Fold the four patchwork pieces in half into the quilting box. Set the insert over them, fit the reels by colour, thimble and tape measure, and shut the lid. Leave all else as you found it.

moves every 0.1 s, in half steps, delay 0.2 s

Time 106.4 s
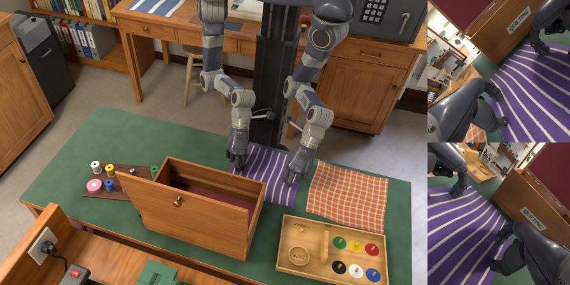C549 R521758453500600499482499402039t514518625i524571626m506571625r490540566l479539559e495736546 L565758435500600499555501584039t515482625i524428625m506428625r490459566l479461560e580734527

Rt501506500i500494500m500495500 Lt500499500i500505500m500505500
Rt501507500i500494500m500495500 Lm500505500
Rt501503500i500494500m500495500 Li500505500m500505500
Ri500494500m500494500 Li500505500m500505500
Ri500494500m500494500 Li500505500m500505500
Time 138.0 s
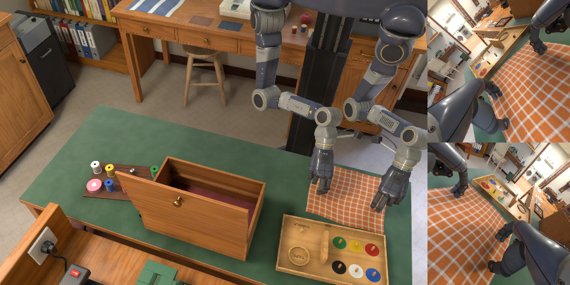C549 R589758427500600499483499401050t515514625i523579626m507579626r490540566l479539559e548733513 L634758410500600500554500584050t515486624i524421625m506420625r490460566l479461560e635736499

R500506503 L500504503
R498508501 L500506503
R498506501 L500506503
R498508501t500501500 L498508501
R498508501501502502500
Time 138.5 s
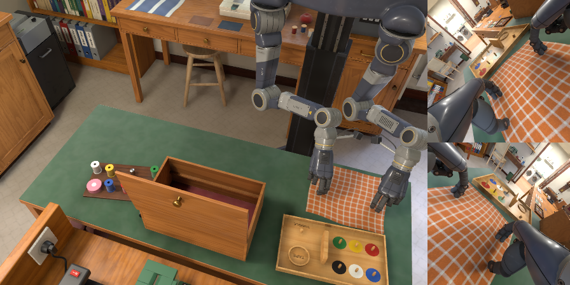C549 R589758427500600499483499401051t515514625i523579626m507579626r490540566l479539559e548733513 L634758410500600500554500584050t515486624i524421625m506420625r490460566l479461560e635736499

hold
Li499500500
R500508503500500500500m499501500
hold
Rt501505500i500496500m500496500 L501508502t501495500i500504500m500504500
Ri500495500m500495500 L501506502i500505500
Lm500504500
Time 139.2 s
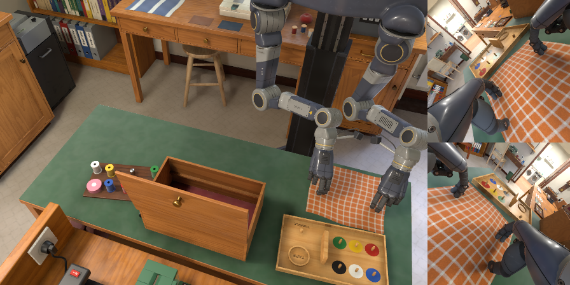C549 R589759427500600499483499402051t514514624i523579626m506579625r490540566l479539559e548733513 L633758410500600499554500584050t514486624i523421625m506421625r490460566l479461560e635736499

Rt500505500i500495500m500495500 Li500505500m500504500
R498506501i500494500m500495500 Lt500495500m500504500
Rm500495500 Li500505500m500504500
Rt501500500i500494500m500495500 L500504500t500499500i500505500m500504500
R498508504i500493500m500495500 Li500505500m500504500
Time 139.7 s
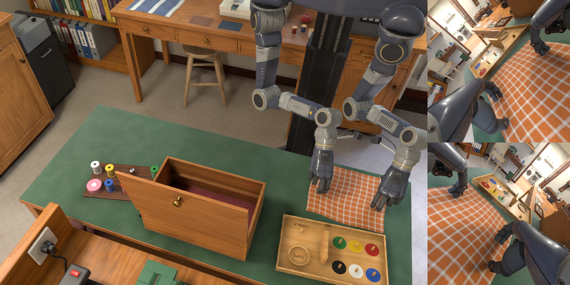C549 R589758427500600499483499402042t514515625i524573626m506571625r490540566l479539559e548733513 L633758410500600500554500584044t515485625i524425625m506428625r490460566l479461560e635736499

R498508504m500495500 Li500506500m500504500
Ri500496499m500495500 Lm500504500
Rm500495500 L501506504i499506500m500504501
Rm500495500 Li499502500m500504501
Rm500495500 Lm500505500
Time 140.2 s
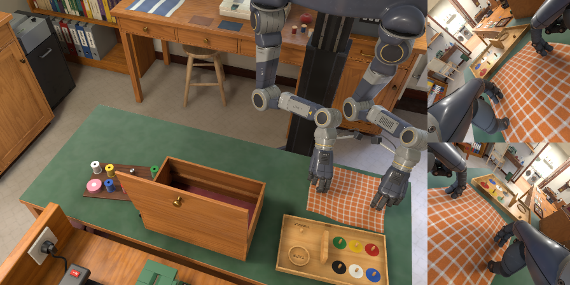C549 R589758427500600499482499402039t515514625i524570626m506564625r490540566l479539559e548733513 L633758409500600499554501584040t515485624i524427626m506433625r490460566l479461560e635736499

Rm500495500 Li500502499m500506499
Rm500495500 L502508503m500506499
Rm500495500 Lt501500500m500505500
Rm500494500 Li500501500m500504500
Rm500494500 Lm500504500
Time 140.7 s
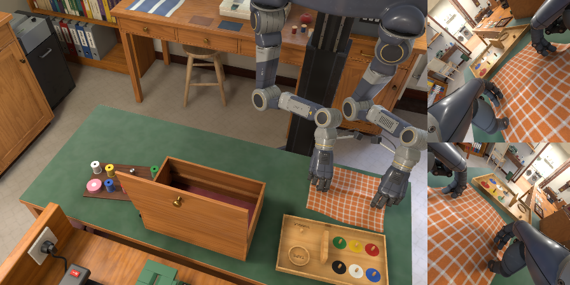C549 R589758427500600499483499402033t515515624i524568625m506557626r490540566l479539559e548733513 L633758410500600499554501584035t514484624i524427625m506441625r490460566l479461560e635736499

R500510503m500494500 Lm500505500
Rm500494500 Lm500505500
R499508506t500508500i499498500m500498499 Lm500505500
Rt501514498i499495499m499497497r500500498l500500499 Lm500505500
R499510506t501520497i499493498m499495496r500500497l501500497 Lm500505500
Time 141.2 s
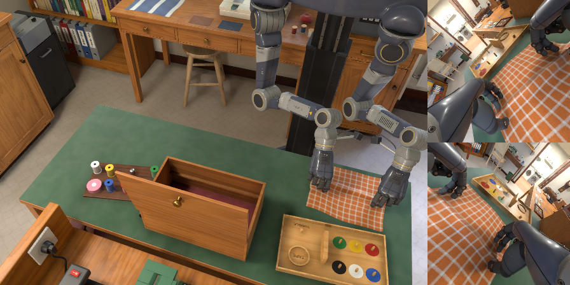C549 R589758427500600499483499402031t515514625i524568625m506550626r490540566l479539559e548733513 L633758410500600499554501584032t515484624i524428626m506447625r490460566l479461560e635736499

Rt501519497i499493499m499495498 Lt500496500m500501500
R498506501m500496499r500500497 Lt501490499i499504499m500502498r500500499l500500499
Rt501510498i500496499m500497499r500500497l500500498 Lt501485498i499507499m500504497r500500497l501500497
R498506501t501507499i500496499m500496499l500500498 Lt502482497i499509498m500506496
Ri500496499m500495499r500500497l500500498 Lm499505498r500500497
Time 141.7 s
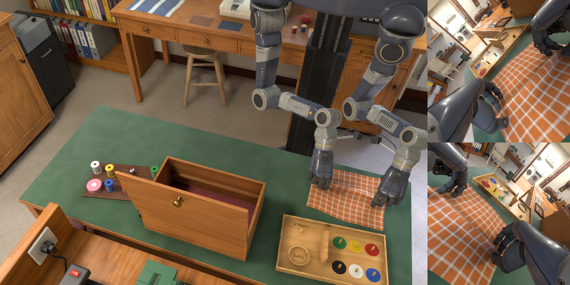C549 R589759427500600500483500402005t516532622i523560624m506545623r490540563l479539556e548733513 L633758410500600499554501584027t515482624i524429625m506451624r490460566l478461559e635736499

R500506503t500507499i500496500l500501498 Lt501492498i499508499m499504499r500500497l501500498
R500508503t500508498i500497500r500501497l500501498 Lt500495499m500504500l500500498
Ri500497500l500501498 Li500505500r500500497l500500498
Rt500509498i500497500r500501498l500501498 Lt500495499i500506499m500504499r500500497l500500498
Lt499493499i500507499l500499498
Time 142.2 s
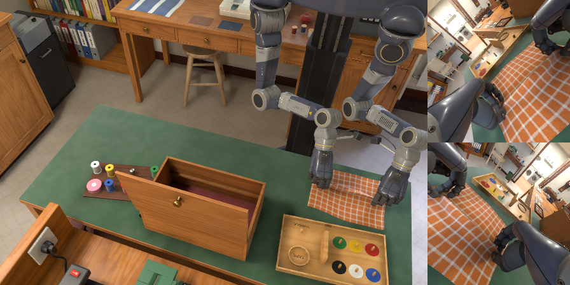C549 R589759427500600499482499402002t516533623i523555623m507544624r490541558l479540553e548733513 L633759410500600499554501584006t517467622i523436624m506456623r490460561l479461555e635736499

Rt500510498r499501499l500501499 Lt499492498r500499497l500499498
Ri499498500r499501499 Li499505499l500499498
Rt500510497i499498499 Lt499492498
Ri499497499r500501499 Li500502500r500499499l500499499
hold
Rr500501499 Lt499491498i500502500r500498499l500499499
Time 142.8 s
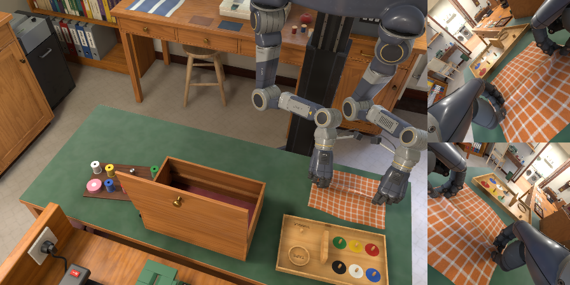C549 R589759427500600499483499402000t517533623i522553624m507545624r490542556l478542551e548733513 L633759410500600499554501584001t517466623i523443623m507456624r490459557l478459552e635736499

R500508503
R500504503 L500500500
L499500498
L499500498t499491497i500501499r499499500
hold
Li500501500
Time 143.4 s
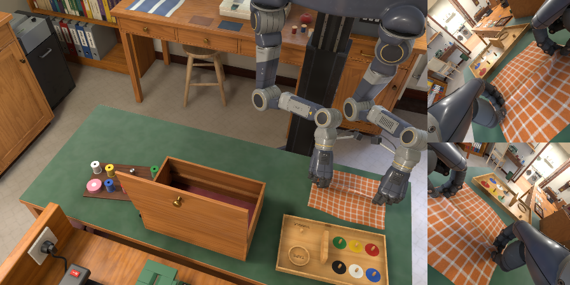C549 R589759427499600500483500402000t517533623i522552624m507545624r490543556l478542551e548733513 L633759409500600500554500584000t517465623i523445624m507456624r490457556l478458551e635737499

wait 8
R500498503 L498494501
R501490502 L498486501
R501480502 L500478503
R500472503 L500474503
R498470501 L500472503
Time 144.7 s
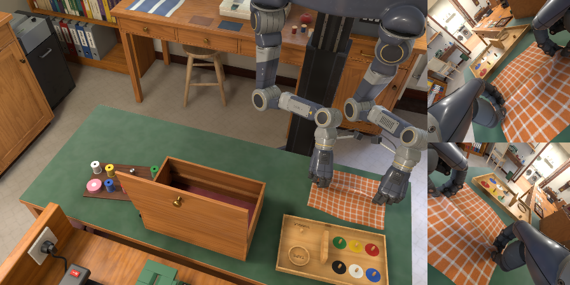C549 R589757427499600500482500402000t517533623i522552624m507545624r490543556l478542551e549733512 L633757409500600500554500584000t518464623i523446624m507456624r490457556l478458551e637737498

R498470501 L500470503
R500472500 L498472501
R500472500 L498474501
R498476501 L501476502
R498482501 L501482502
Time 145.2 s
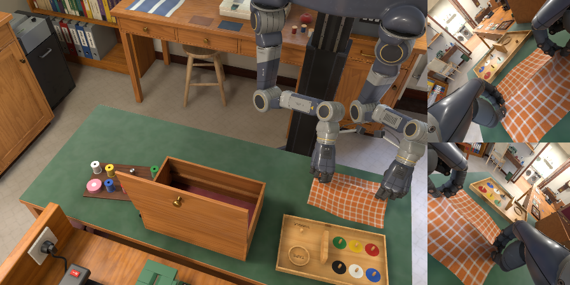C549 R589751427499600500482500402000t517533623i522552624m507545624r490543556l478542551e549732510 L633750409500600500554500584000t518464623i523445624m507456624r490457556l478458551e641737495

hold
hold
hold
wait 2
R500498503499498498500
hold
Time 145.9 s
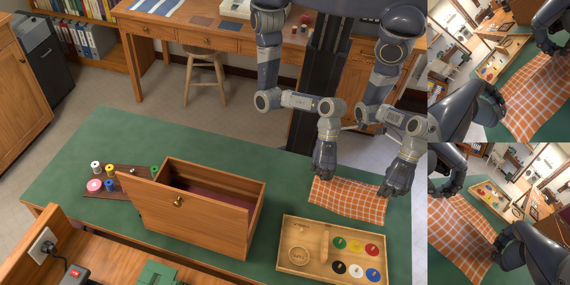C549 R589747427499600500482500402000t517533623i522552624m507545624r490543556l478542551e550732508 L633747409500600500554500584000t519463622i523445624m507456624r490457556l478458551e645737494

hold
R497486502 L498484501
R496470501 L497468500
R495454497 L494454499
R491446495502500499500 L492448496
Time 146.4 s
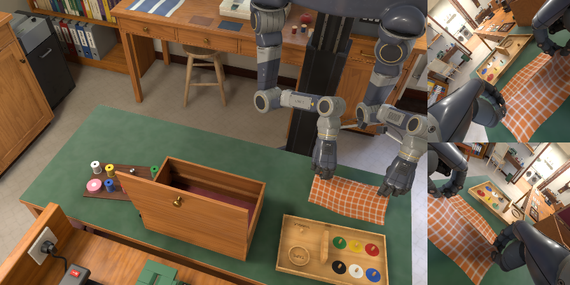C549 R589745427500600499483499401000t517533623i522552624m507545624r490543556l478542551e550732508 L633745409500600500554500584000t519463622i523445624m507456624r490457556l478458551e646737493

R488446494 L491448495
R484450492 L487452493
R478458492 L479458493e545482454
R471462492500498500500 L472462494500498500500e536480456
R459466494 L461466495
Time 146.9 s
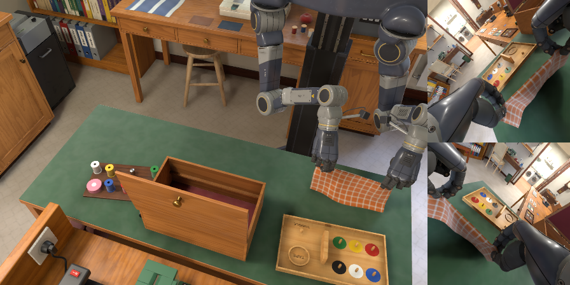C549 R586732424501600500483500401000t517533623i522552624m507545624r490543556l478542551e551728501 L631732407500600500554500584000t519463622i523445624m507456624r490457556l478458551e658734482

R451472493500498500500 L452470494
R454480493 L456480496500498500500
R465486495 L468486498
R482494499 L483492501
R494498502
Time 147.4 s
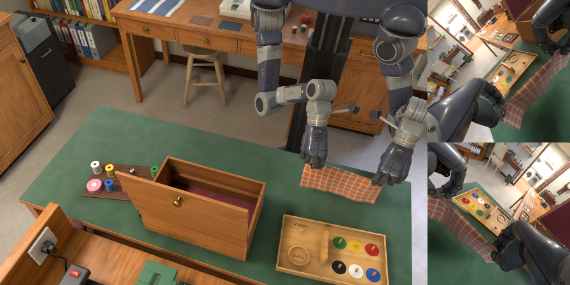C549 R574724422501600500485500401000t517533623i522552624m507545624r490543556l478542551e548726497 L619724405500600500553500585000t519463622i523445624m507456624r490457556l478458551e664729469

hold
hold
hold
B501497500
B502487501
